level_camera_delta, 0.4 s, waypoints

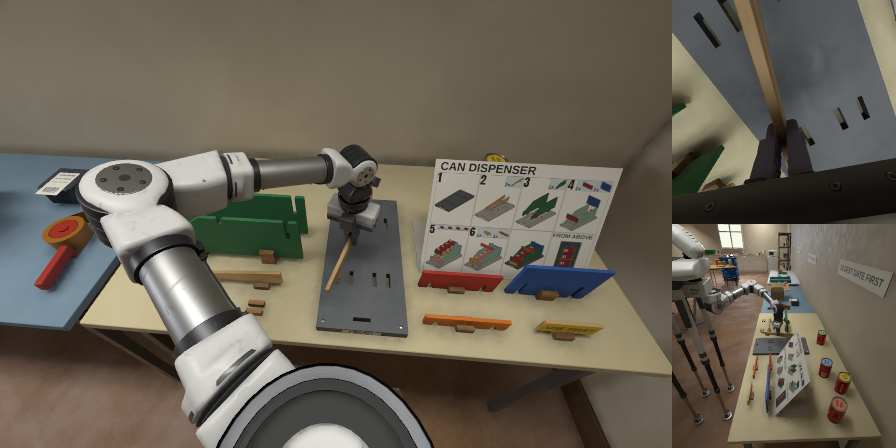R 39 552 447, 0 100 0, 92 0 -39, 8. Base. Head -5 48. Camera 655, 0 74 67, 100 0 0

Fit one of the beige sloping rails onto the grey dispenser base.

R568524528500469500492 B500500500 E496500
